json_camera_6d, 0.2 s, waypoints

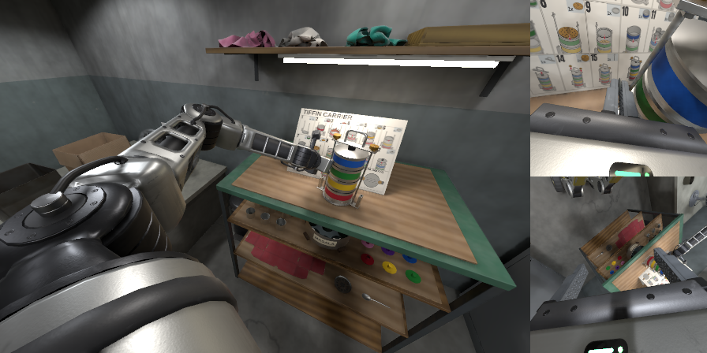R 309 161 -85, -26 42 87, -66 -73 16, 110. L 236 -47 690, 63 7 77, 69 41 -60, 4. Base. Head 49 35. Camera 1350, 0 -81 -58
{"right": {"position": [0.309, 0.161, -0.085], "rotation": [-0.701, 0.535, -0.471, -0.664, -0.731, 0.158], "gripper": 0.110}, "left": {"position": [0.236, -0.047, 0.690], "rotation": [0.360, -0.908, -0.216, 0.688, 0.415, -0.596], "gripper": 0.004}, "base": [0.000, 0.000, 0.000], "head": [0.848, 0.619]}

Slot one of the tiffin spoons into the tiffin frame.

{"right": {"position": [0.309, 0.161, -0.085], "rotation": [-0.701, 0.535, -0.471, -0.664, -0.731, 0.158], "gripper": 0.110}, "left": {"position": [0.235, -0.043, 0.694], "rotation": [0.360, -0.908, -0.215, 0.688, 0.414, -0.596], "gripper": 0.000}, "base": [0.000, 0.000, 0.000], "head": [0.847, 0.619]}
